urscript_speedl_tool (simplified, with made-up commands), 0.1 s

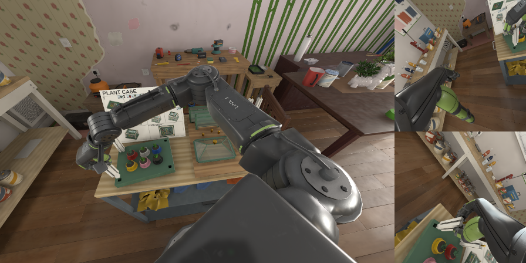R -350 447 243, -4 98 20, -96 2 -28, 19, tips 15 31 124, 23 65 125, 6 65 125, -11 43 56, -22 42 51. L -491 283 -143, 0 100 0, 63 0 -78, 96, tips 15 12 123, 21 -106 124, 4 -106 125, -13 -107 122, -28 -104 102. Base. Head -39 48. Camera 627, 0 74 67, 100 0 0

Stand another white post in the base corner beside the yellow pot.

right: speedl(in_tool([0.002, 0.003, 0.019, 0.00, 0.00, 0.00]), a=5)
right: rq_move(243)
right: set_thumb([0.000, 0.000, 0.000])
right: set_index([0.000, 0.000, 0.000])
right: set_middle([0.000, 0.000, 0.000])
right: set_ring([0.000, 0.000, 0.000])
right: set_little([0.000, 0.000, 0.000])
left: speedl(in_tool([0.000, 0.000, 0.000, 0.00, 0.00, 0.00]), a=5)
left: rq_move(0)
left: set_thumb([0.000, 0.000, 0.000])
left: set_index([0.000, 0.000, 0.000])
left: set_middle([0.000, 0.000, 0.000])
left: set_ring([0.000, 0.000, 0.000])
left: set_little([0.000, 0.000, 0.000])
set_base([0.000, 0.000, 0.00])
set_head([0.00, 0.00])
